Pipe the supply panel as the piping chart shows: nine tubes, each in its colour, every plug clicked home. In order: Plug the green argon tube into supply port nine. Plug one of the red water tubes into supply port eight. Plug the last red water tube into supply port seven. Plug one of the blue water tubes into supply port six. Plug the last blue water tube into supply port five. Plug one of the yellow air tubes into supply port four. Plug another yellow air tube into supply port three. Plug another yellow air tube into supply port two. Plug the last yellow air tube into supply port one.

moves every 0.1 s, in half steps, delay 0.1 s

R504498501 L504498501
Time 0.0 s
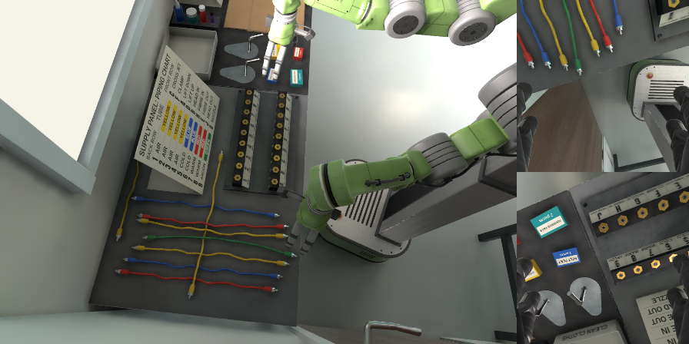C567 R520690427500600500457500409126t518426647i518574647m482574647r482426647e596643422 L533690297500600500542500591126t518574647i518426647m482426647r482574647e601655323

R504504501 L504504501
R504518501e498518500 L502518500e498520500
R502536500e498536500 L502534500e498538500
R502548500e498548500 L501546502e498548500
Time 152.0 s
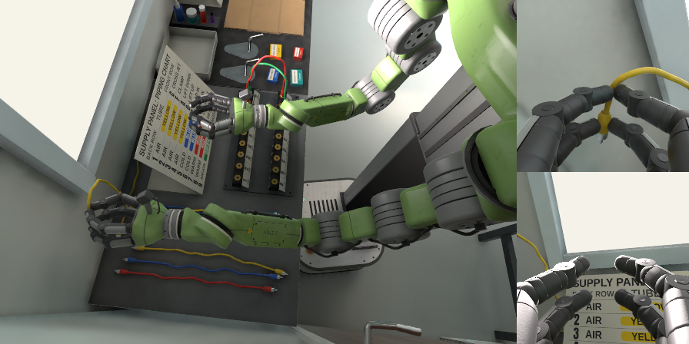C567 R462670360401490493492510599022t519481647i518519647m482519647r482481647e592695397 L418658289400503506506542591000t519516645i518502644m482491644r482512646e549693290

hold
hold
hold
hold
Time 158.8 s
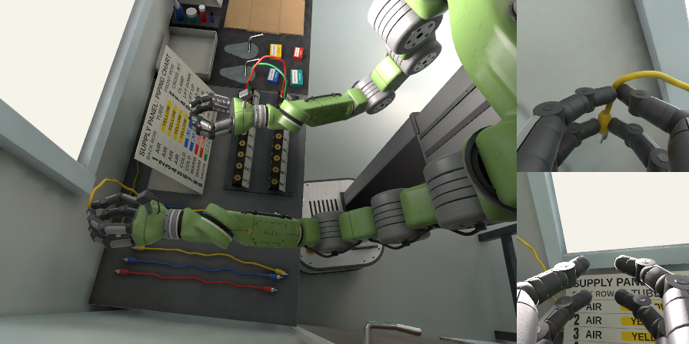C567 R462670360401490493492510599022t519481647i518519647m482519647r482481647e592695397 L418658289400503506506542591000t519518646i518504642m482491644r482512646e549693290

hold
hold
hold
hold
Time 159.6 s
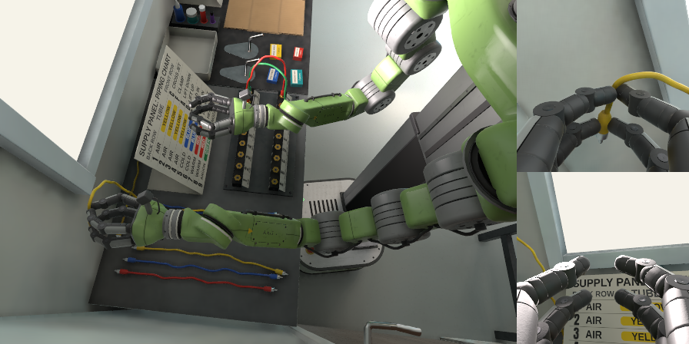C567 R462670360401490493492510599022t519481647i518519647m482519647r482481647e592695397 L418658289400503506506542591000t519518646i518504642m482491644r482512646e549693290

hold
hold
hold
hold
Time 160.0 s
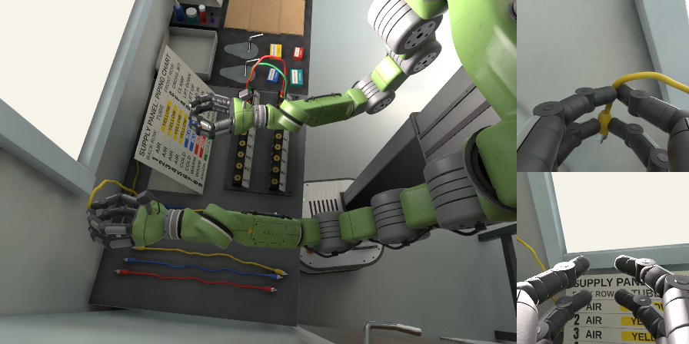C567 R462670360401490493492510599022t519481647i518519647m482519647r482481647e592695397 L418658289400503506506542591000t519518646i518504642m482491644r482512646e549693290

hold
hold
hold
hold
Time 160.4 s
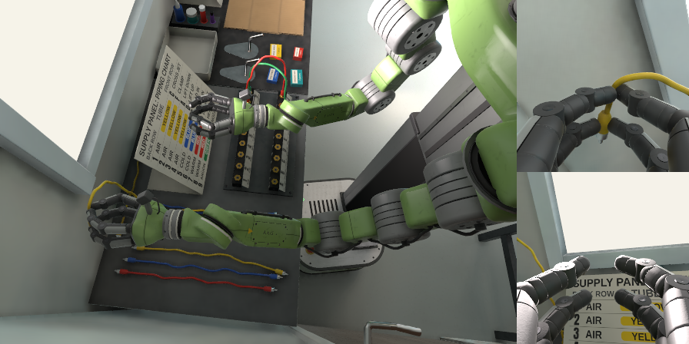C567 R462670360401490493492510599022t519481647i518519647m482519647r482481647e592695397 L418658289400503506506542591000t519518646i518504642m482491644r482512646e549693290

hold
hold
hold
hold
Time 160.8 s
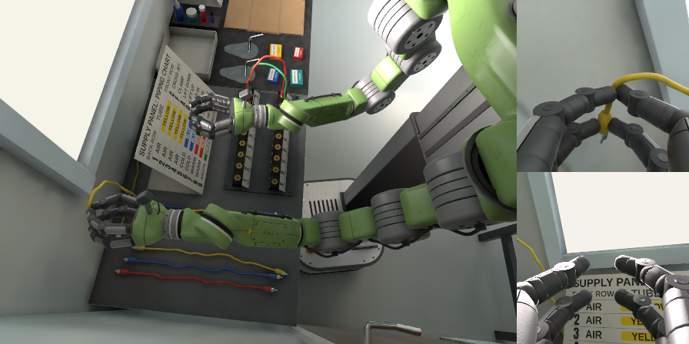C567 R462670360401490493492510599022t519481647i518519647m482519647r482481647e592695397 L418658289400503506506542591000t519517646i518504642m482491644r482512646e549693290

hold
hold
hold
hold
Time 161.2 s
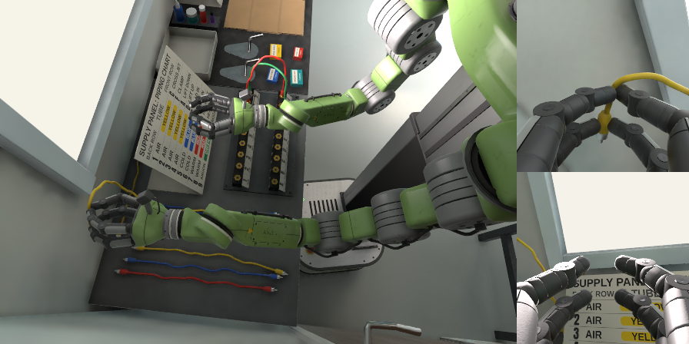C567 R462670360401490493492510599022t519481647i518519647m482519647r482481647e592695397 L418658289400503506506542591000t519517646i518504642m482491644r482512646e549693290

hold
hold
hold
hold
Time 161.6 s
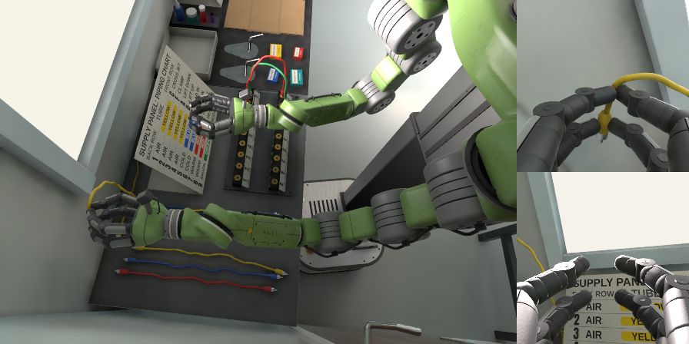C567 R462670360401490493492510599022t519481647i518519647m482519647r482481647e592695397 L418658289400503506506542591000t519517646i518504642m482491644r482512646e549693290

hold
hold
hold
hold
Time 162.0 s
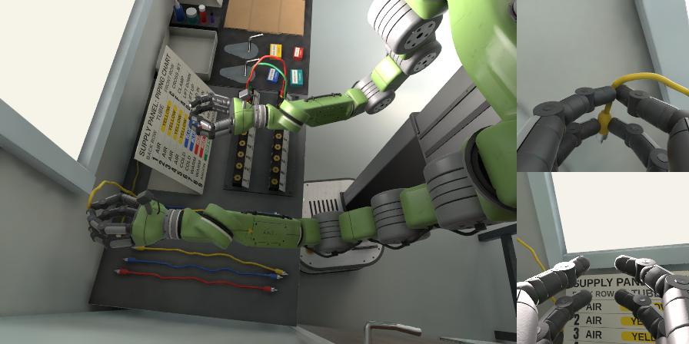C567 R462670360401490493492510599022t519481647i518519647m482519647r482481647e592695397 L418658289400503506506542591000t519517646i518504642m482491644r482512646e549693290

L487492479500502500500
R501498501 L470490456500504500500
R499498501 L466500437499504499500
R497498500501498499500 L475522438494504495500
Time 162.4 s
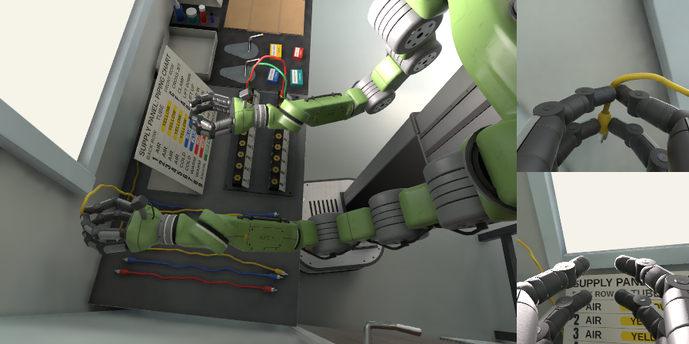C567 R462670360401490493492510599022t519481647i518519647m482519647r482481647e592695397 L415657285400503507508542590000t519517646i518504642m482491644r482512646e546691288

L500546459493500490500
L528564485491496486500
R503496503 L553566505488490478500
L567550516486486474500
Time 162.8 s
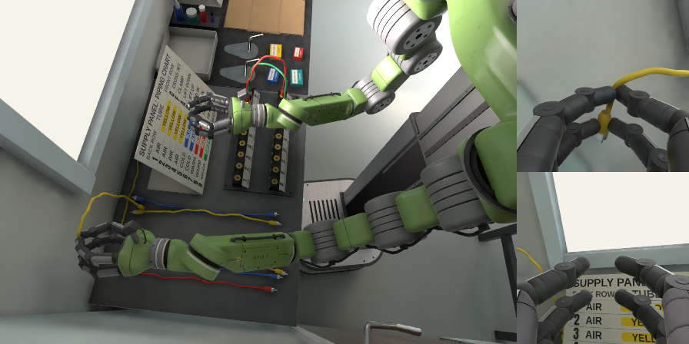C567 R461670359401491492491509599022t519481647i518519647m482519647r482481647e592694397 L414667276401510507511545588000t519517646i518504642m482491644r482512646e546691285

L577532520486484471500
R500498503 L581524522486482471500
L583520520486480471500
L586522520488478469500i500537467
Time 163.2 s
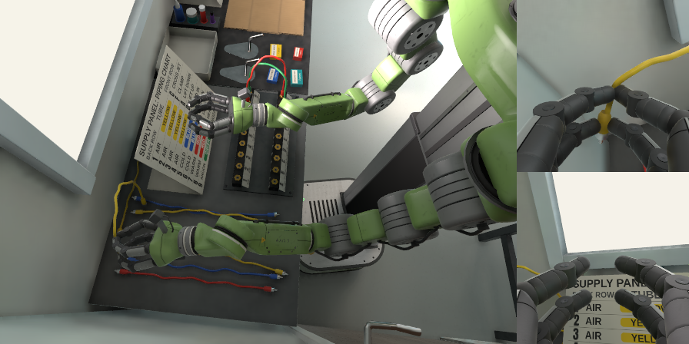C567 R462670360401490492491509599022t519481647i518519647m482519647r482481647e592694396 L429676279405529495511552585000t518516645i518503643m482491644r482512646e556695289

R500500500 L587520519493478469500
L585522517496480469500m500543467e520506516
R500498503 L584526516498480470500e517504514
L583530514499480469500i500537466e519502512
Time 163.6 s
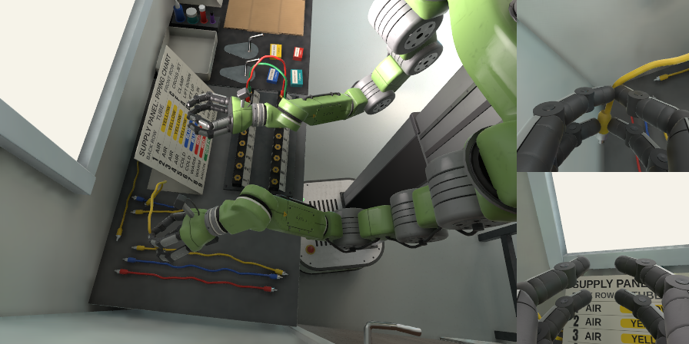C567 R461670360401490492491509599022t519481647i518519647m482519647r482481647e591694396 L447681282415548480511554583000t519516645i518503643m482491644r482512646e562697293

L583530514501480470500e517498511
L583534514501482470500e517500511
L583536514501482470500
L581536513502482469500
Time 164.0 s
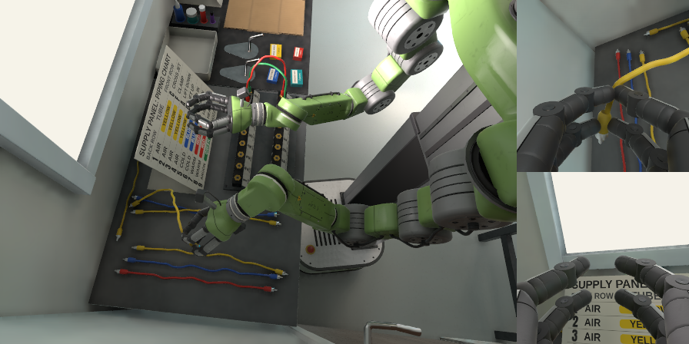C567 R461670360401490492491509599022t519481647i518519647m482519647r482481647e591694396 L465689285430565469511552584000t518516645i518503643m482491644r482512646e567697296

R501498501 L578540510503482470500
L577544509505482469500
L574552509508484469500
R501498499 L568556509510486469500
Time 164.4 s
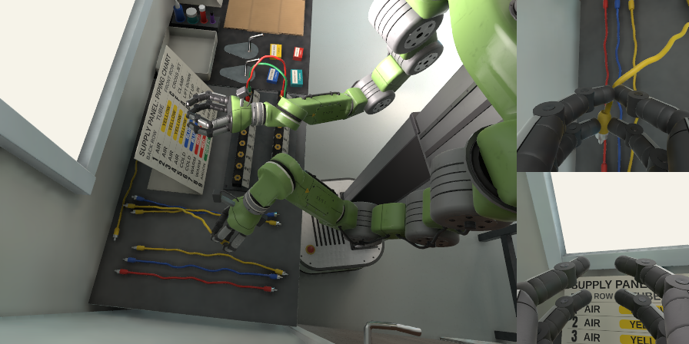C567 R461670360401490492491509599022t519481647i518519647m482519647r482481647e591694396 L481698287449578463511548587000t518516645i518503643m482491644r482512646e572697296

L565560506515488470500
L567560505517490470500
R501498501 L569558502519492471500
L569558502519492474500
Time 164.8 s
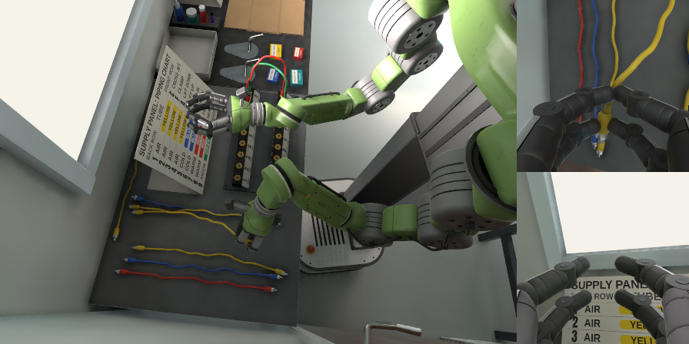C567 R461670360401490492491509599022t519481647i518519647m482519647r482481647e591694396 L496710289470590468514537592000t518516645i518503643m482491644r482512646e578695295

L564562499522494477500
L557568498525494479500r500453463
L547576497526496484500
R500498500 L535580498525496485500
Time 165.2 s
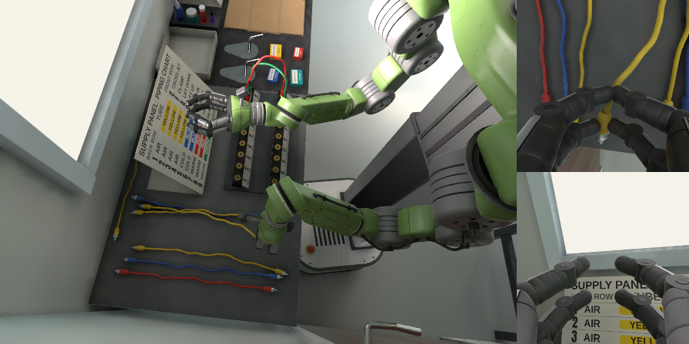C567 R461669360401490492491509599022t519481647i518519647m482519647r482481647e591694396 L509724289487598482514520597000t518513644i518504643m482491644r482512646e587694293

L525570496524496489500
L518556495518498492500t500471482
L510530498511500497500
hold
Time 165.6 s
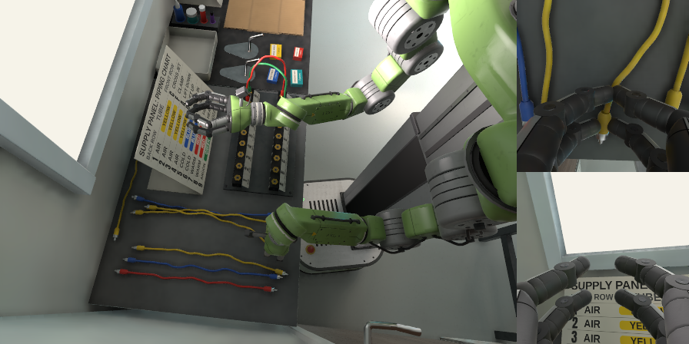C567 R460669360401490492491509599022t519481647i518519647m482519647r482481647e591694396 L515739289496600499513502599000t518513644i518503643m482491644r482512646e592696293

hold
hold
hold
hold
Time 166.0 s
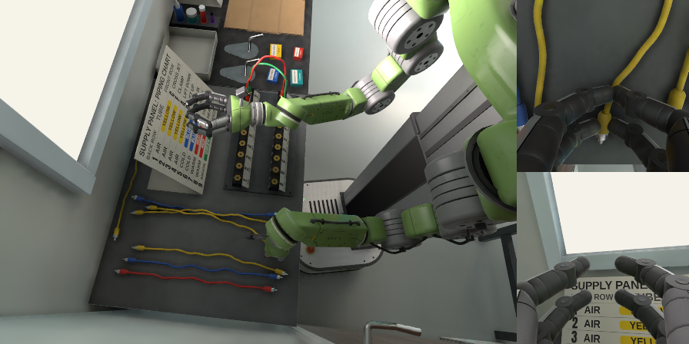C567 R460669360401490492491509599022t519481647i518519647m482519647r482481647e591694396 L516740289496600500513500599000t518513644i518503643m482491644r482512646e592697293

hold
hold
hold
hold
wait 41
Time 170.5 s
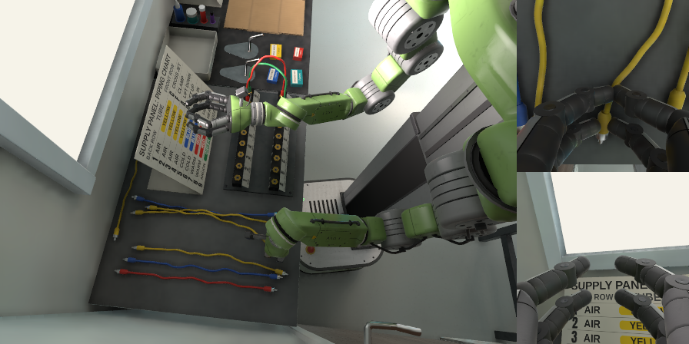C567 R460669360401490492491509599022t519481647i518519647m482519647r482481647e591694396 L516740289496600500513500599000t519514644i518504643m482491644r482512646e592697293

hold
hold
hold
hold
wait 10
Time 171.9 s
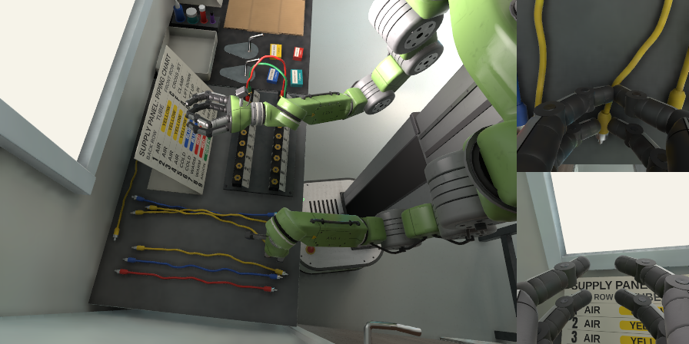C567 R460669360401490492491509599022t519481647i518519647m482519647r482481647e591694396 L516740289496600500513500599000t519514644i518504643m482491644r482512646e592697293

hold
hold
hold
hold
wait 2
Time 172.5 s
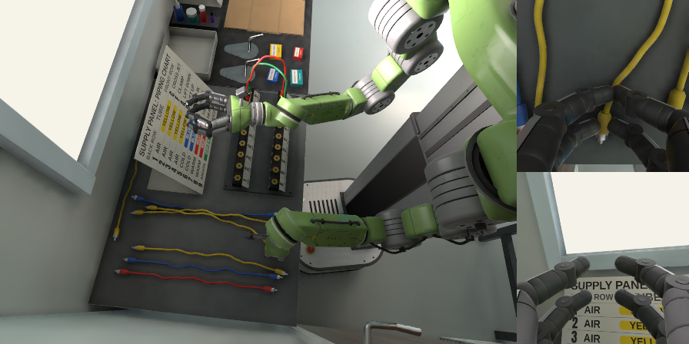C567 R460669360401490492491509599022t519481647i518519647m482519647r482481647e591694396 L516740289496600500513500599000t519514644i518504643m482491644r482512646e592697293

hold
hold
hold
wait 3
L494472500490500505500
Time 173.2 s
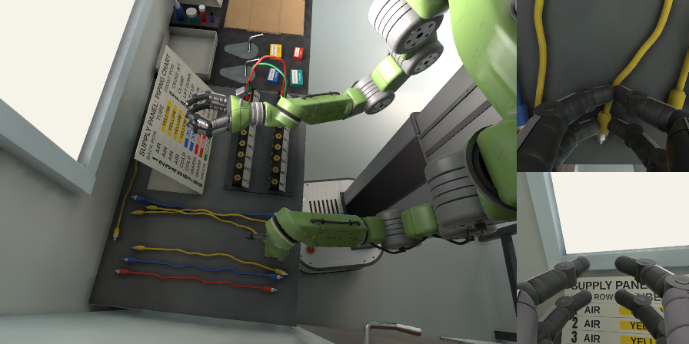C567 R460669360401490492491509599022t519481647i518519647m482519647r482481647e591694396 L516740289496600500513500599000t519514644i518504643m482491644r482512646e592697293

L484442502479502508500
R500498500 L476418505473502511500
R500498500499502499500 L469414504471502514500
R500500500 L455416501472504518500
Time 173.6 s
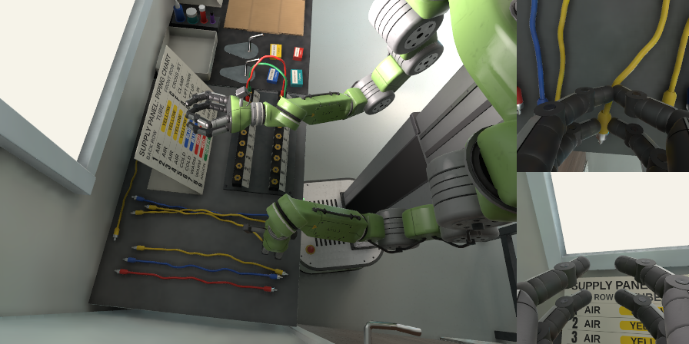C567 R460669360401490492491509599022t519481647i518519647m482519647r482481647e591694396 L512730289491599488513513598000t519514644i518503643m482491644r482512646e590694292

R500500500500500500500 L445422500472504521500
L436428498475506523500
R500498500 L433432498477508525500
L433432495478508529500
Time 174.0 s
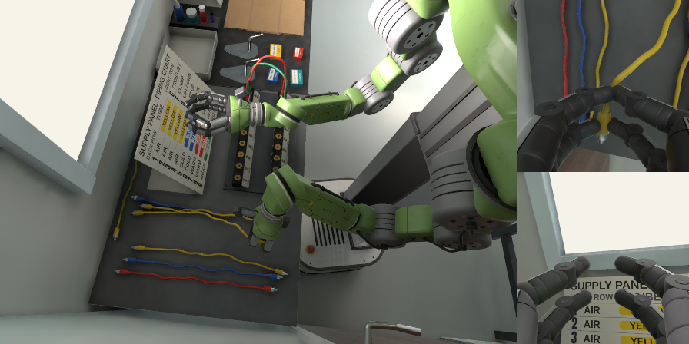C567 R460669360401491493492510599022t519481647i518519647m482519647r482481647e590694396 L501713289477592470513534593000t519514644i518503643m482491644r482512646e581692294

R500498500 L436430495481510532500
L433434492485514533500
L429440491490516534500
R501498501 L426446488495518534500
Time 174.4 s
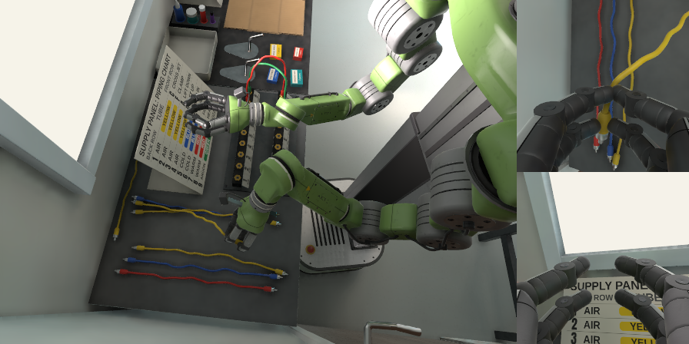C567 R459669360401491493492510599022t519481647i518519647m482519647r482481647e590694396 L486699287456581461510548587000t519514644i518503643m482491644r482512646e573694296

L425452487498520534500
L426458485500522535500
L430460484500522535500
R501498499 L439460483500522535500
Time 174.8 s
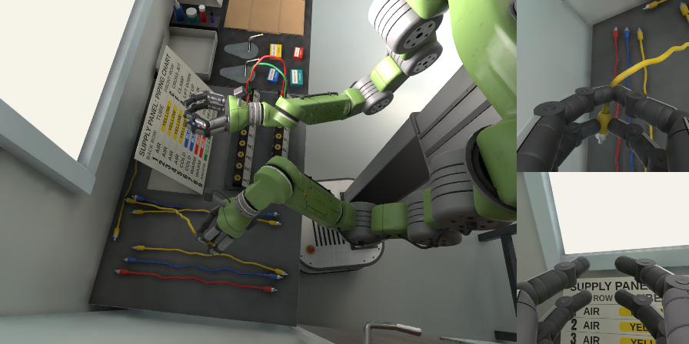C567 R459669360401491493492510599022t519481647i518519647m482519647r482481647e590694395 L469688285434567467510552585000t519513644i518503643m482491644r482512646e569695296

L443460485500522535500
L444460486501522534500
R501498501500502500500 L443458488504522534500
L440458488510522534500
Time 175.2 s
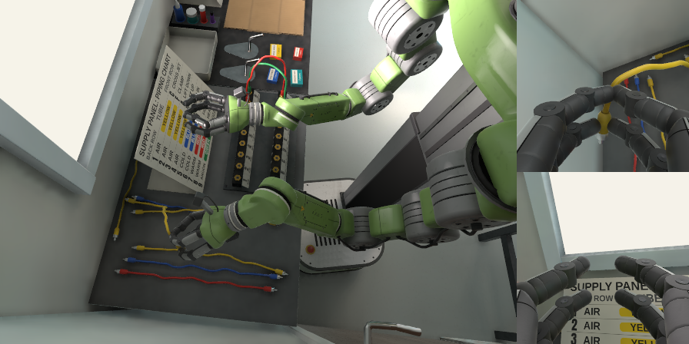C567 R459669360401491493492510599022t519481647i518519647m482519647r482481647e590694395 L455680282416549478510555583000t519513644i518503643m482491644r482512646e569697293

L439458486512520534500
R500498500e500502500 L436456486512520534500e480486484
L435456488512520531500
L430454481514520532500
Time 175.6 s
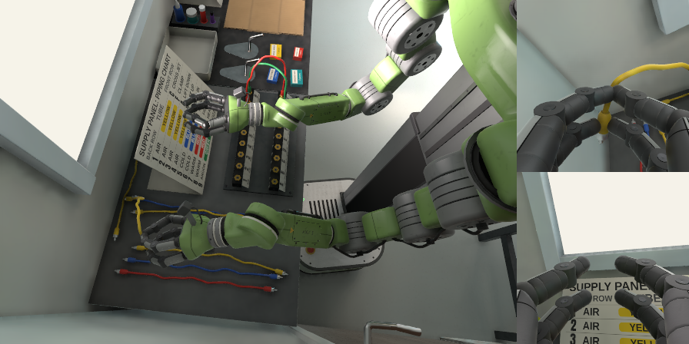C567 R459669360401491494493510599022t519481647i518519647m482519647r482481647e589694395 L441670280405529494511551585000t519513644i518503643m482491644r482512646e564696290

L430454472515518531500
R500500500 L431458457514514526500
L435464444512510519500
R500498500 L449474444507506513500
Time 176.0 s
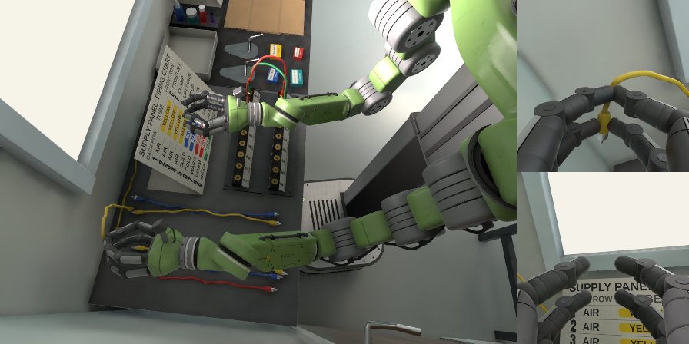C567 R459669360401491494493510599022t519481647i518519647m482519647r482481647e589694395 L426660274401509508511545588000t519513644i518503643m482491644r482512646e554692284

L463478454505504510500
R501498501 L482488475
L495494490
hold
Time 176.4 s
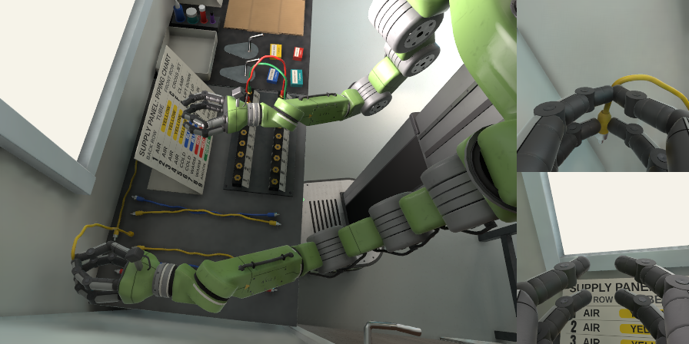C567 R458669360401491494493510599022t519481647i518519647m482519647r482481647e589694395 L417656264401502512511543590000t519513644i518503643m482491644r482512646e546688279

hold
hold
hold
L502498504
